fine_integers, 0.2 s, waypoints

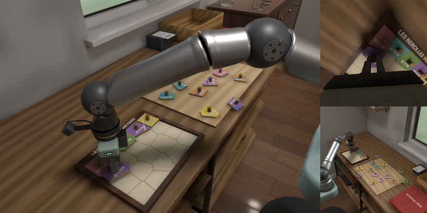R 552 472 43, 1 0 -100, 74 -67 0, 14. Camera 175 722 555, 51 -62 -60, -79 -61 -4
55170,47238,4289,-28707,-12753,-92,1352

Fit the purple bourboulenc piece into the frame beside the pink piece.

55339,47385,3689,-28706,-12747,-100,36
